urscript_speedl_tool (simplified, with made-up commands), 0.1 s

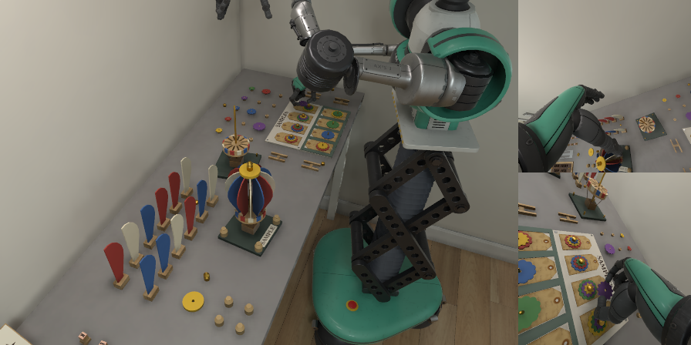R 172 917 1387, 1 100 -3, -93 0 -38, 18, tips 17 23 107, 17 68 108, 6 45 62, -10 43 56, -22 42 51. L -33 433 1072, 0 100 0, 99 0 -11, 96, tips 15 12 123, 21 -106 124, 4 -106 125, -13 -107 122, -28 -104 102. Base. Camera 975, 0 68 74, 100 0 0

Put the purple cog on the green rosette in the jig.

right: speedl(in_tool([0.178, -0.135, 0.010, 0.01, 0.03, -0.04]), a=5)
right: rq_move(247)
right: set_thumb([0.000, 0.000, 0.000])
right: set_index([0.000, 0.000, 0.000])
right: set_middle([0.000, 0.000, 0.000])
right: set_ring([0.000, 0.000, 0.000])
right: set_little([0.000, 0.000, 0.000])
left: speedl(in_tool([0.000, 0.000, 0.000, 0.00, 0.00, 0.00]), a=5)
left: rq_move(0)
left: set_thumb([0.000, 0.000, 0.000])
left: set_index([0.000, 0.000, 0.000])
left: set_middle([0.000, 0.000, 0.000])
left: set_ring([0.000, 0.000, 0.000])
left: set_little([0.000, 0.000, 0.000])
set_base([0.000, 0.000, 0.00])
